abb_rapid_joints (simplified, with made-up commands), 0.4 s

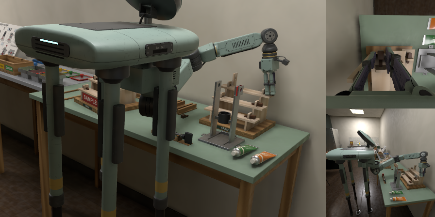R joints -20 108 76 71 70 99 33, 777 -227 190, 0 -21 -98, -100 0 0, 25. Torso joints 617. Base. Camera -803 -829 594, 75 58 -31, 63 -78 6
MoveAbsJ [-19.9,108.1,75.6,70.8,69.9,98.9,32.7], v10, fine, tool0;
g_MoveTo 25.2;
Set_torso [617.1];
Set_base [0.0,0.0,0.0];

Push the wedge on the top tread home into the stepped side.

MoveAbsJ [-17.0,111.3,76.9,67.2,69.8,103.7,33.1], v60, fine, tool0;
Set_base [-0.1,0.0,0.0];
